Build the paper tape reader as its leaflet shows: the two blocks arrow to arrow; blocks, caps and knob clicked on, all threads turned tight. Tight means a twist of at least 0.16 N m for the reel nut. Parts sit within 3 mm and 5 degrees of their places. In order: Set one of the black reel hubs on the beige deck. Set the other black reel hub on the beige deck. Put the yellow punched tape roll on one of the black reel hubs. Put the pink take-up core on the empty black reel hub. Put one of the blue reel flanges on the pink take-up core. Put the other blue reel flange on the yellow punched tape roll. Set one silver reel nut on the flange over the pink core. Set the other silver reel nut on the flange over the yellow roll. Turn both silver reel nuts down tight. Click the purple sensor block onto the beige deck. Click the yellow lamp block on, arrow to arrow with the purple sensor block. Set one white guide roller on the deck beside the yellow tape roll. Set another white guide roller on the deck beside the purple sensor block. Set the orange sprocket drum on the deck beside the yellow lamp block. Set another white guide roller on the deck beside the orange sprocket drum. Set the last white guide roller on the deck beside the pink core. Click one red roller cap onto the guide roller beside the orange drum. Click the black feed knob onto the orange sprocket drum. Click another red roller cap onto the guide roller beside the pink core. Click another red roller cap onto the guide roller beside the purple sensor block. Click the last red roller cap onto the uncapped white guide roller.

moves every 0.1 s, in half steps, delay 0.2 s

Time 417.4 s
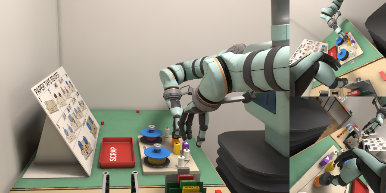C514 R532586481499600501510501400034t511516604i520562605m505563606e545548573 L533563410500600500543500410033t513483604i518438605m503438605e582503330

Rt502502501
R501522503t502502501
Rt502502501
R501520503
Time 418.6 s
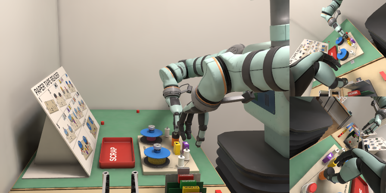C514 R532585486500600500510500400032t514517605i520562605m505563606e549545578 L533563411500600500543500410033t513483604i518438605m503438605e582503330

R500518500
R500506500
hold
hold
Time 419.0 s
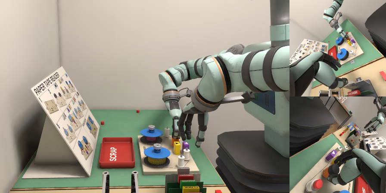C514 R531590487500600500510500400033t513517604i520562605m505563606e551547579 L533563410500600500543500410033t513483604i518438605m503438605e582503330

Rt500503500i500497500m500496500
Rt500505500i500495500m500494500
Ri500495500
Rt500504500i500495500m500494500
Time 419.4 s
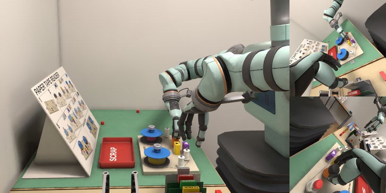C514 R532590487500600500510500400031t513517604i520561605m505561606e551547579 L533563410500600500543500410033t513483604i518438605m503438605e582503330

Rt500504500i500495500m500494499
Rt500502500i500498500m500498499
Rt501506498i500497499m500497498
Rt501511497i499496498m500495497
Rm500495498
R502494501t501511497i499494498m500494498
R502492501
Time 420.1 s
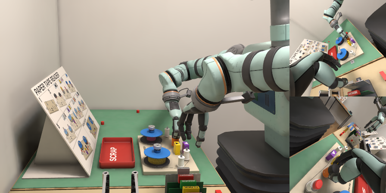C514 R531590487500600500510500400022t513522604i520557605m506556605e551547578 L533563410500600500543500410033t513483604i518438605m503438605e582503330

R502492501t501510498
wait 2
Rt500505499i500497500m500497499
R502496501t500500499i499500500m500500499
Rt500499500i500501500m500501500
R504492501t500501500i500499500m500499500
R501474503500504500500m500499500
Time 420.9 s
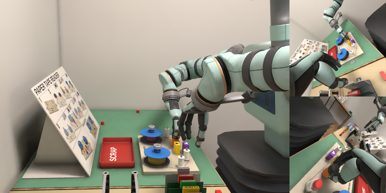C514 R531590487500600500510500400024t513521604i520558605m506557605e551547579 L533563410500600500543500410033t513483604i518438605m503438605e582503330

R495456507500508500500
R478452530500516500500
R460458555500526500500m500501500
R446474569500532500500m500501500
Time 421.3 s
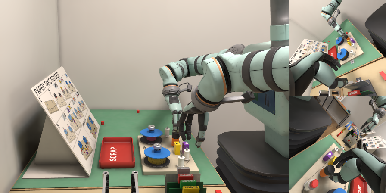C514 R530583489500600500505500400022t513522604i520557606m506557605e551543580 L533563410500600500543500410033t513483604i518438605m503438605e582503330

R439488577500534500500t500499500
R431496581500532500500
R427502579502530501500i500501500
R425506574502528501500
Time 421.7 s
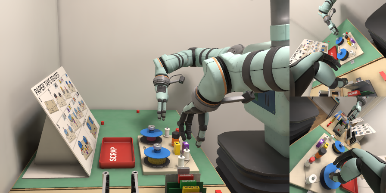C514 R518579505500600500481500402022t513522604i520556605m506558605e560531587 L533563411500600500543500410033t513483604i518438605m503438605e582503330

R421510568501528503500
R418512565501532503500
R417514563502534501500
R414518557500534500500
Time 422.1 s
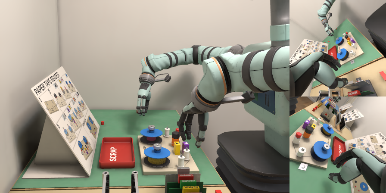C514 R500581521500600500459500409023t513521604i520557605m506558605e564529589 L533563411500600500543500410033t513483604i518438605m503438605e582503330

R411520554500532500500
R410520552501530503500
R411522550503530503500
R411522550504532501500
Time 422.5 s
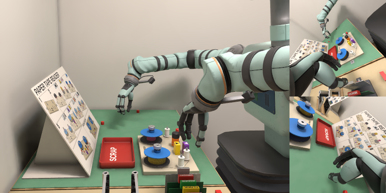C514 R480585535501600499438500422024t513521604i520557606m506558605e559534586 L533563411500600500543500410033t513483604i518438605m503438605e582503330

R416520547502530501500
R433516537501524503500
R452510525501516503500
R475504510502508501500
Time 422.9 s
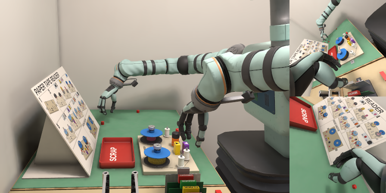C514 R461590546501600499422500437024t513521604i520557606m506558605e550540580 L533563411500600500543500410033t513483604i518438605m503438605e582503330

R494500500
hold
hold
hold
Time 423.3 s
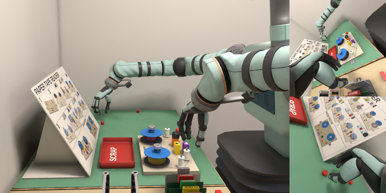C514 R456591549501600500419500442024t513521604i520557606m506558605e546542576 L533563411500600500543500410033t513483604i518438605m503438605e582503330

R503512499
R503526499499502502500
R503536499
R504542500
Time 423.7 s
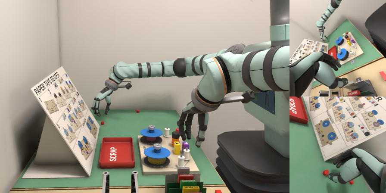C514 R456593549500600500418500442024t513521604i520557606m506558605e546543576 L533563411500600500543500410033t513483604i518438605m503438605e582503330

R504534500
R503522497t500503500i500497500m500497500
R503510499t500505500i500494500m500494500
hold
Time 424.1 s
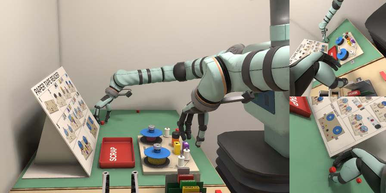C514 R457602549500600500418500443024t513521604i520557606m506558605e546547575 L533563411500600500543500410033t513483604i518438605m503438605e582503330

Rt500504500i500494500m500494500
Rt500504500i500494500m500494500
Rt500504500i500494500m500494500
Rt500499500i500494500m500494500
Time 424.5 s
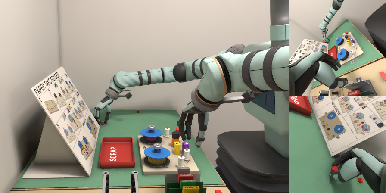C514 R457603549500600500418500442012t513526604i520551606m506551606e546548574 L533563411500600500543500410033t513483604i518438605m503438605e582503330

Rt500503499i499498499m499498499
Rt501508497i499497498m499497497
Rt501510497m499498498
R503494499t501510498i499497499m500497499
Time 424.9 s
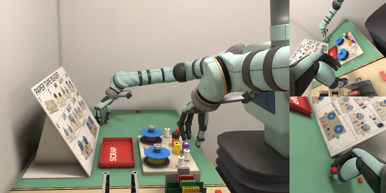C514 R457603549500600500418500442009t513525605i520547606m506547606e546548574 L533563411500600500543500410033t513483604i518438605m503438605e582503330

R503482499i499496499
R505466498502498501500i499495499
R521454489500490500500t500507498m500496498
R541450477500478500500
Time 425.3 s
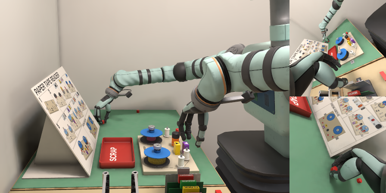C514 R457601549500600500418500442008t513528605i520549606m505548606e546548575 L533563411500600500543500410033t513483604i518438605m503438605e582503330

R562456466500462500500
R580466457500448500500
R591476451498446499500
R594480448499448497500
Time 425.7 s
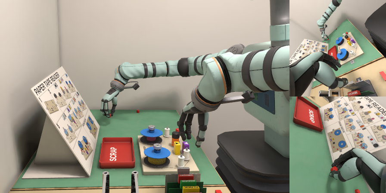C514 R467592543499600501433500426008t513527605i520548606m506548605e551543579 L533563411500600500543500410033t513483604i518438605m503438605e582503330

R594484448499450497500
R594486448498452499500
R595486446498454499500
R595486446499454497500
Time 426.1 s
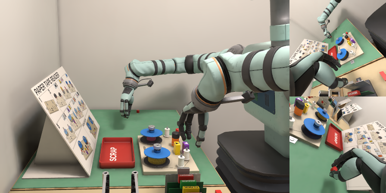C514 R487588531499600501466500406008t513527605i520548606m506548605e558540584 L533563411500600500543500410033t513483604i518438605m503438605e582503330

R597488447499450497500
R594490448499448497500
R592492449499446497500
R586494453499448497500
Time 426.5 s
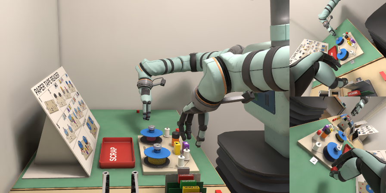C514 R508586519499600500502500400008t513527605i520548606m506548605e562537587 L533563411500600500543500410033t513483604i518438605m503438605e582503330

R570500462498464499500
R549506472500480500500
R527504485
hold
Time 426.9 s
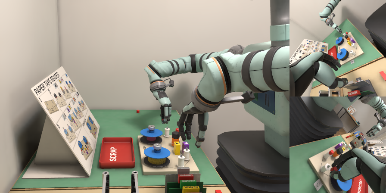C514 R524586510499600500532500405008t513527605i520548606m506548605e561539586 L533563410500600500543500410033t513483604i518438605m503438605e582503330

R502498501499500497500
R502498501
hold
hold
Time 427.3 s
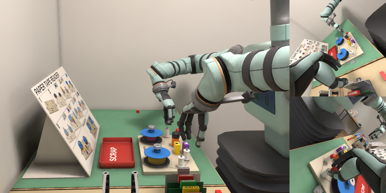C514 R526586509500600500534500406008t513527605i520548606m506548605e561540586 L533563411500600500543500410033t513483604i518438605m503438605e582503330

R501502498501500496500
R501508498504500491500
R501512498
R501512498503500499500
hold
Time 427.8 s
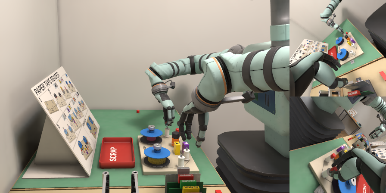C514 R526588508504600501534499406008t513527605i520548606m506548605e559541585 L533563411500600500543500410033t513483604i518438605m503438605e582503330

R502500501500500500500
hold
hold
R503498499t501510497i499495498
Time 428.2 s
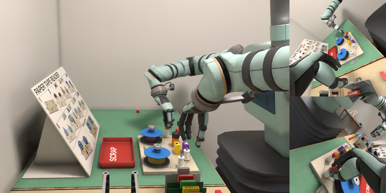C514 R526590508505600502534500406008t513527605i520548606m506548605e559542584 L533563411500600500543500410033t513483604i518438605m503438605e582503330

R503500499t500509498
Rt500503499i500499499m500499499
Rt500499500i500501500m500501500
Rt500498500i500502500m500502500
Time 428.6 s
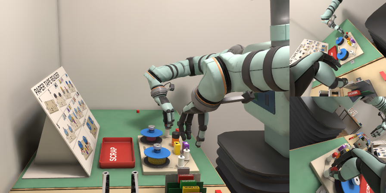C514 R526590508505600502534500406008t513527605i520547606m506548605e559542584 L533563411500600500543500410033t513483604i518438605m503438605e582503330

Rt500498500i500502500m500502500
Rt500498500i500503500m500503500
Rt500495500i500507500m500507500
Rt500496500i499507500
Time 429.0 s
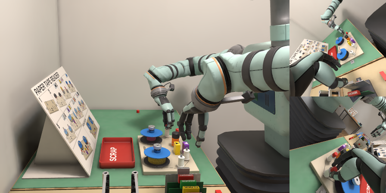C514 R526590508505600502534500406012t512525605i521549606m506550605e559542584 L533563411500600500543500410033t513483604i518438605m503438605e582503330

Rt500499500
hold
R502496501
R501484503499500502500
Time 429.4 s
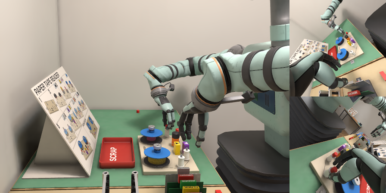C514 R526590508505600502534500406022t512521605i520556605m506556605e559542584 L533563411500600500543500410033t513483604i518438605m503438605e582503330

R503474499498500506500i500499500
R508478484497500507500
R511488470497500507500
R507496477
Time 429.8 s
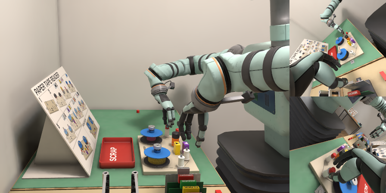C514 R526587508503600501534500406022t512522605i520557606m506556605e559541585 L533563411500600500543500410033t513483604i518438605m503438605e582503330

hold
R502502501
R502506501
R502506501
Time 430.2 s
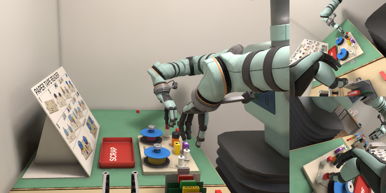C514 R527586504499600500534500406021t512522605i520556605m506556605e558542584 L533563410500600500543500410033t513483604i518438605m503438605e582503330

R502510501
R503516499t501500500
R502518501
R502518501
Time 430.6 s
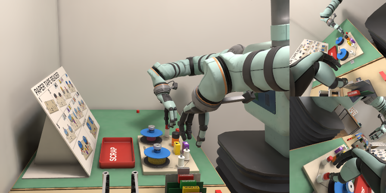C514 R527587504499600500534500406021t512522605i520556605m506556605e558542584 L533563410500600500543500410033t513483604i518438605m503438605e582503330

Rt502502500
hold
Rt502503500
R502514501
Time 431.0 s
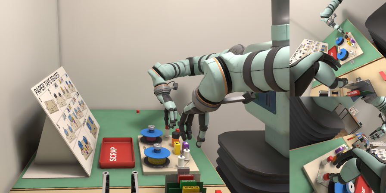C514 R527587504499600501534502406022t512521604i520556605m506556605e558542584 L533563410500600500543500410033t513483604i518438605m503438605e582503330

R501504503
R500494504t502503500
R500492513t502503500
R499492521t500501500
R500494522t499499500
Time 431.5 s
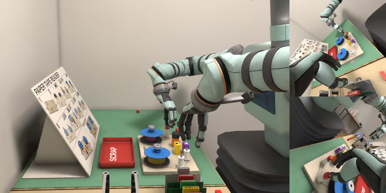C514 R526587504499600500534501406020t514523604i520556605m506556605e558542584 L533563410500600500543500410033t513483604i518438605m503438605e582503330

R500502517
R499514508
R499522502
R502516501
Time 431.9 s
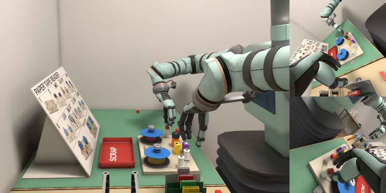C514 R526587509500600500534500406020t513523604i520556605m506556605e561540586 L533563411500600500543500410033t513483604i518438605m503438605e582503330

hold
hold
R502498501
Rt500504500i500494500m500495500
